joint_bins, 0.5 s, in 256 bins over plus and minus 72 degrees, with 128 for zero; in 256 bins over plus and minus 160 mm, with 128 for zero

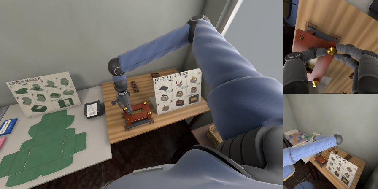R joints 95 28 -110 122 -73 -5 162, 590 -63 926, 0 0 -100, 94 35 0, 23, tips 0 -24 158, 15 24 160, -15 21 160. Torso joints 772. Base. Head -19 48. Camera 132 -31 1586, 63 -22 -75, -33 -94 0

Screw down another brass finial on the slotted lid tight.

132 127 123 128 133 129 41 39 128 128 128 128 127 128 128 129 128 129 128 128 128 128 128
